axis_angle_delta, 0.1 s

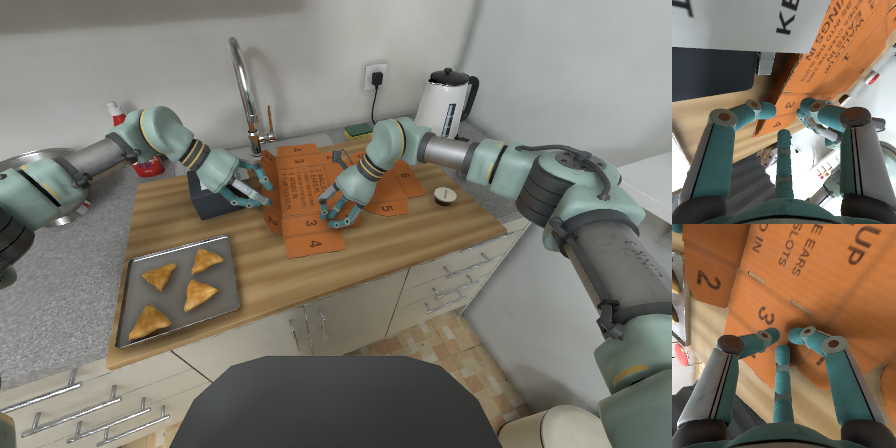R 570 15 52, -7 54 -84, 12 -83 -55, 13, tips 0 -14 147, 12 8 146, -14 6 147. L 588 174 101, 8 -66 -75, 90 -26 33, 36, tips 0 30 147, 17 -9 143, -26 -15 147. Base. Head 0 47. Camera 104 2 527, 68 0 -73, 0 -100 0

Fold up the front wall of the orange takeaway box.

right position: -0.2 0.0 -1.1; rotation: -0.69 0.71 0.13 0.6; gripper: 3.6; thumb: 0.0 0.0 0.0; index: 1.5 0.9 0.6; middle: -0.9 1.5 0.4
left position: 0.1 -0.4 -0.1; rotation: 0.30 0.31 -0.90 0.4; gripper: 4.2; thumb: 0.0 0.0 -0.1; index: 0.7 -0.6 0.4; middle: 0.0 0.0 0.0
base: 0.0 0.0 0.0
head: -0.1 0.0
